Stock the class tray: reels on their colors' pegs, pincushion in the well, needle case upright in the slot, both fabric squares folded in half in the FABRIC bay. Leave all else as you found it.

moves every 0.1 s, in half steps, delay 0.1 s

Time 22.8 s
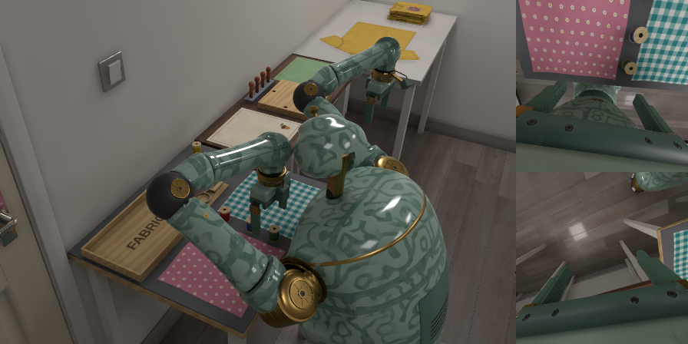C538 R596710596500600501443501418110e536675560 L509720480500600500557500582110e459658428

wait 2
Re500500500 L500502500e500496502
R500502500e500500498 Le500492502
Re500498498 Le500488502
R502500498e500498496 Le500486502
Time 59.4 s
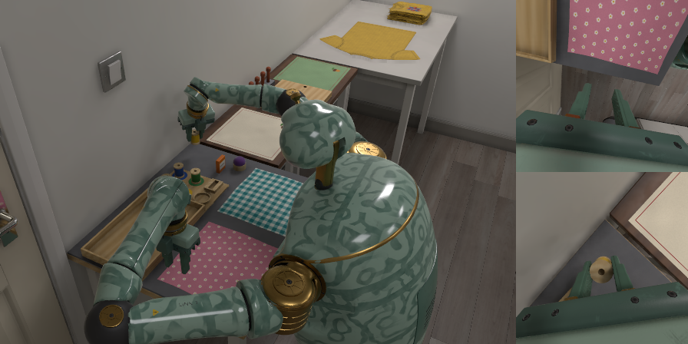C538 R446736596485595528589501546031e526685570 L455724444500600500589500454036e439686375

R492496374500512498500
R492500370498512498500
R492502370498512500500
R493502378500512500500
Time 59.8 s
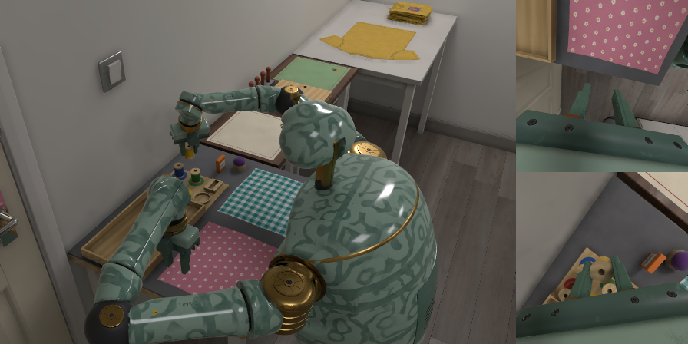C538 R444735570488595529593500538031e521683567 L455724444500600500589500454036e439686375

R494500392500512500500
R495500420498508498500
R498500452498504500500
R500500478
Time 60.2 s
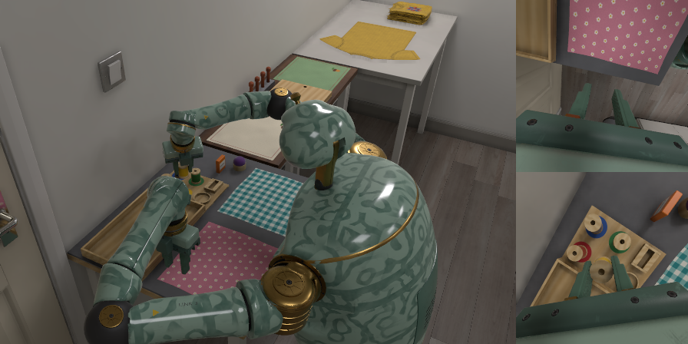C538 R443736549490595530595500531031e515682561 L455724444500600500589500454036e439686375

R501500492500502500500
hold
R500498500
R500500502
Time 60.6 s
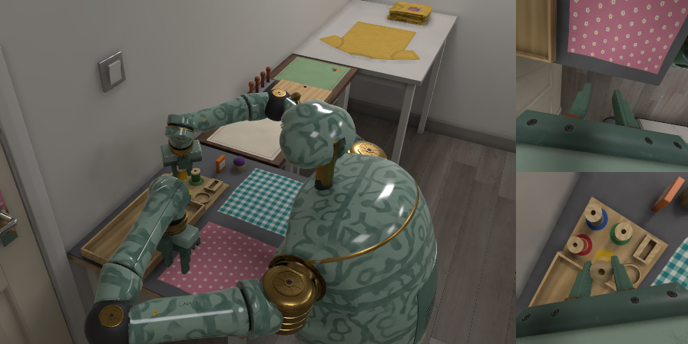C538 R442736548490595530595500530031e514682560 L455724444500600500589500454036e439686375

R502508502
R502518502
R500524502
R500526502
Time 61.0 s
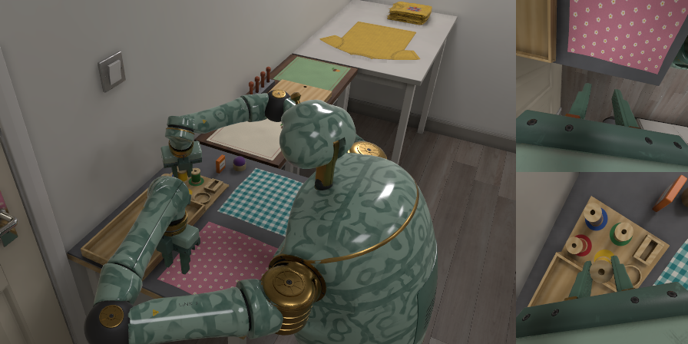C538 R443739548490595530595500530031e514684561 L455724444500600500589500454036e439686375

R500524502
R502522500
R500524500
R500528500
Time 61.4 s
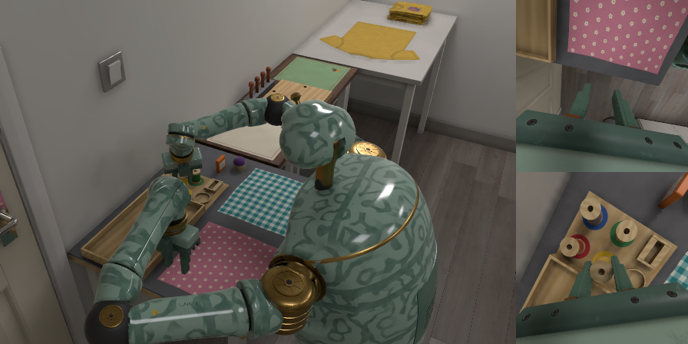C538 R442744548490595530595500530031e514687561 L455724444500600500589500454036e439686375

R500528500
R502522500
R502510500
hold
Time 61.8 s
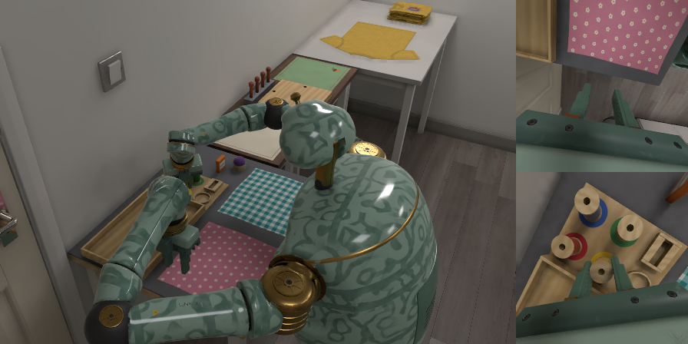C538 R442749548490595530595500530031e514690561 L455724444500600500589500454036e439686375

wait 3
R500500500
R500502500500500500510
R500500500500500500508
R502500500
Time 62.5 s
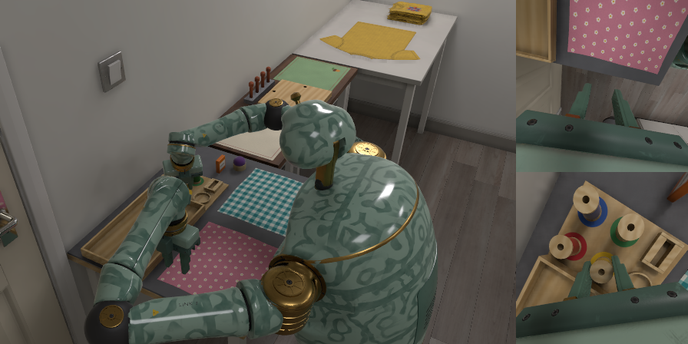C538 R442750548490595530595500530041e514690561 L455724444500600500589500454036e439686375

hold
R502496500
R500484500
R502468500500498500500
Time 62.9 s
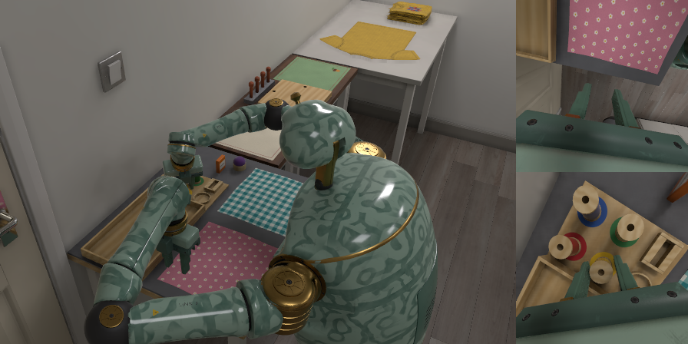C538 R442749548490595530595500530039e514690561 L455724444500600500589500454036e439686375

R513448507500492500500
R526436522498482498500
R552456543496466498500
R576482563496450498500
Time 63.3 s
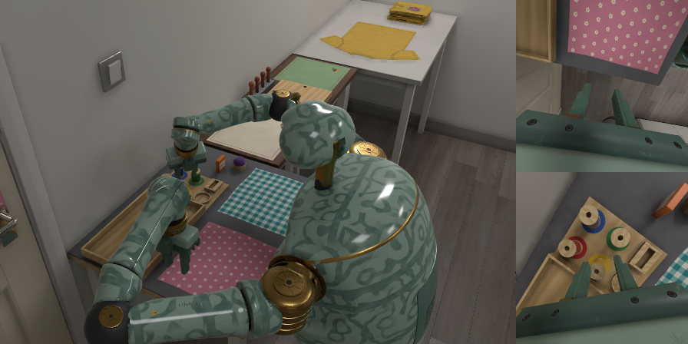C538 R448738553487595527590500543039e522683567 L455724444500600500589500454036e439686375

R587496572496440498500
R589500574498438498520
R589500572500440500500
R587498572500442502500
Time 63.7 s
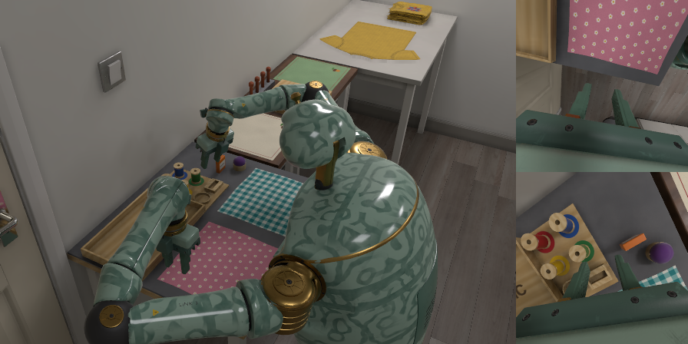C538 R465738567478596519566500575058e542685578 L455724444500600500589500454036e439686375

R583498567502444504500
R574498559502450504500
R552500543502464502500
R530500525502478502500
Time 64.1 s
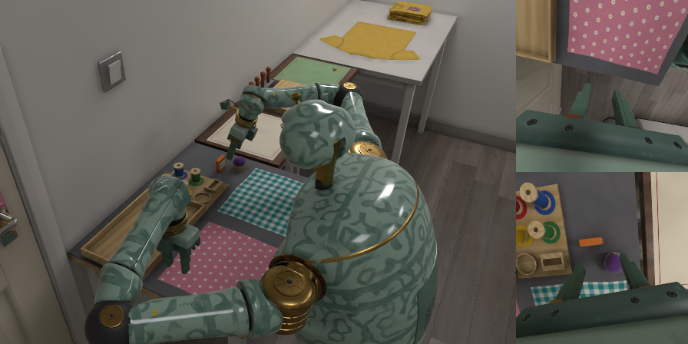C538 R482738582470595509530501595059e571689583 L455724444500600500589500454036e439686375

R515500511
hold
hold
hold
hold
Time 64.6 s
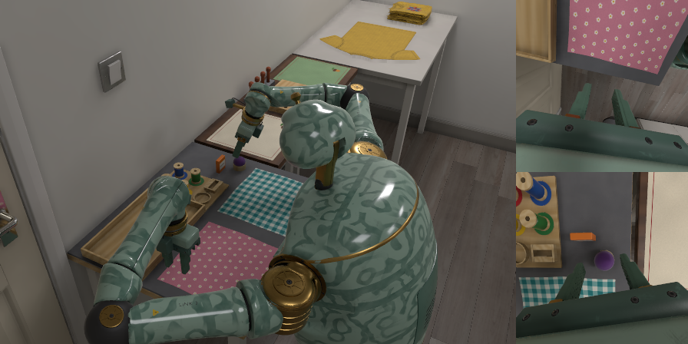C538 R484738583469595508526500596059e574689583 L455724444500600500589500454036e439686375

R502508500
R502518500
R500530500
R500536500
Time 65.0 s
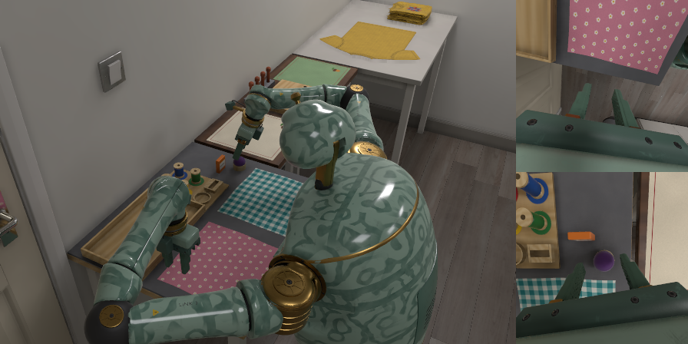C538 R484742584469595508526500596059e574690583 L455724444500600500589500454036e439686375

R502538500
R502536498
R502530498
R500522500
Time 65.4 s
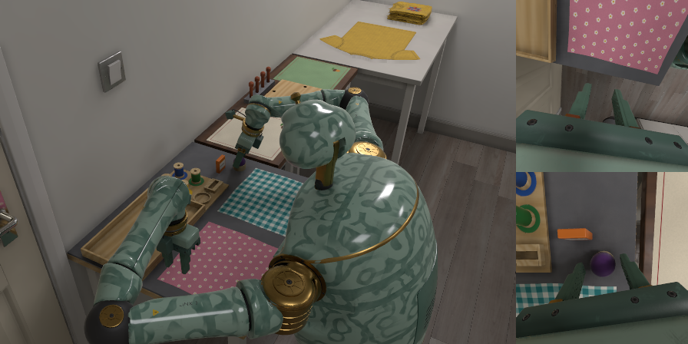C538 R484750583469595508526500596059e573693583 L455724444500600500589500454036e439686375

R500510500
R502502500500500500460
R502500498500498500460
R502500500500500500460
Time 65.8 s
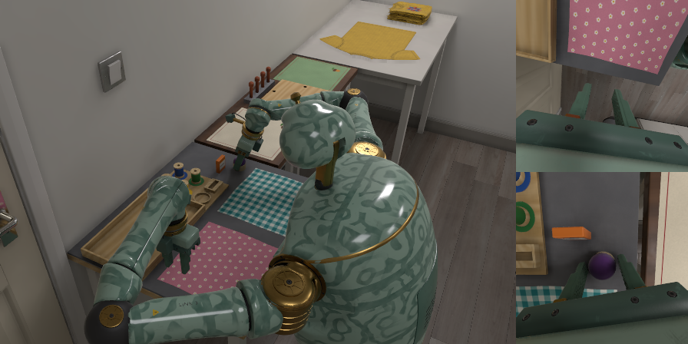C538 R484751584469595508526500596042e573693583 L455724444500600500589500454036e439686375

R500500500500500500490
R500496500500500500490
R500486500500500500490
R500470498e502486500
R500444498e502478500
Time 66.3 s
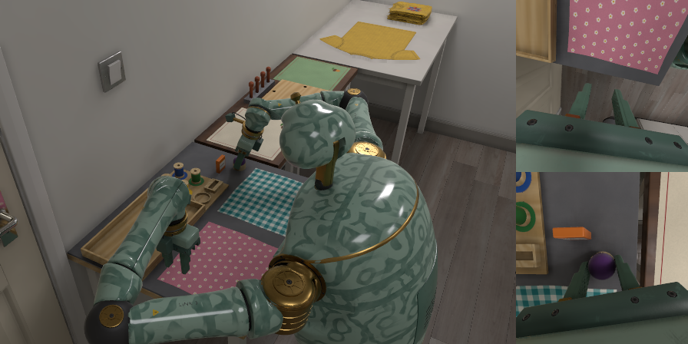C538 R484750584469595508526500597042e573692583 L455724444500600500589500454036e439686375

R497426490500496498500e494472499
R478436462500480496500
R459456429500464496500
R443480409500454498500
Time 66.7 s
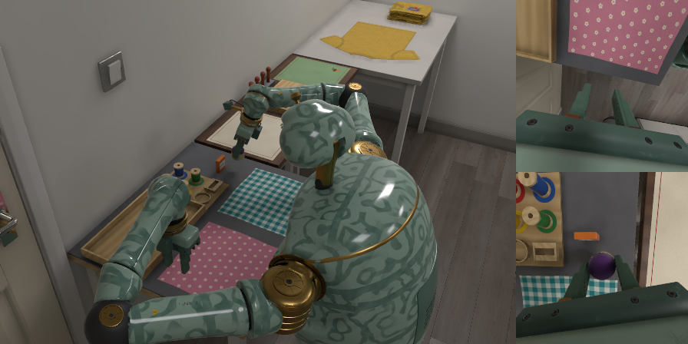C538 R482737580470595506520500598042e571688583 L455724444500600500589500454036e440686375

R438494399500448498500
R438500395500444500500
R438500395498446502500
R441500403498450504500
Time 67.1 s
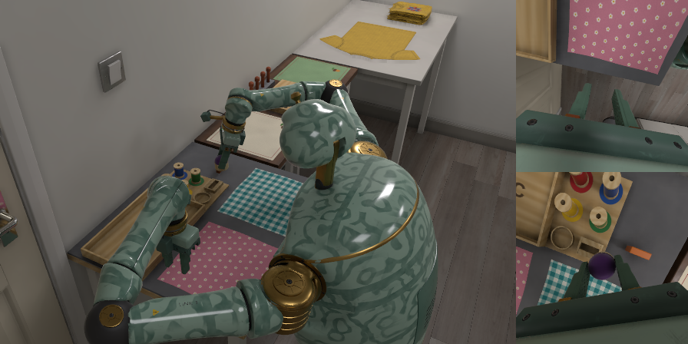C538 R468735556472596494477500597042e550685581 L455724444500600500589500454036e440686375

R448500416498456504500
R464498439498468504500e454494484
R478498462498482502500
R492498483498492502500
